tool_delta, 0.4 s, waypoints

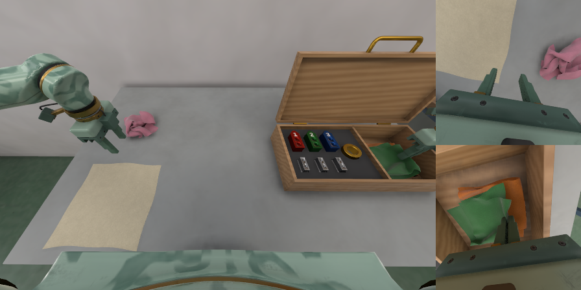R 663 441 269, 0 100 0, 100 0 1, 3. L -318 369 274, 0 100 0, 1 0 100, 48. Base. Head 0 54. Camera 491, 0 81 58, 100 0 0

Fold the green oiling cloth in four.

R500506506500500500503 L500500500500501500500 B500500500 E499500
